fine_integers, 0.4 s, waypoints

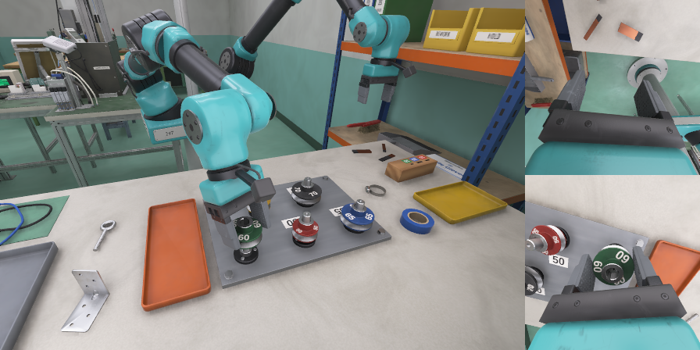R 904 -161 77, 33 10 -94, 27 -96 -1, 59. L 642 430 170, 1 0 -100, -26 -97 0, 78. Camera 1194 -289 380, -75 41 -52, 48 88 0
90404,-16115,7689,-30156,-4079,-5323,5925,64242,43038,17035,-31137,4041,-222,7829

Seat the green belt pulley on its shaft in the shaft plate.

90475,-16047,6782,-30149,-4075,-5332,5030,64260,43028,17031,-31136,4041,-221,7829
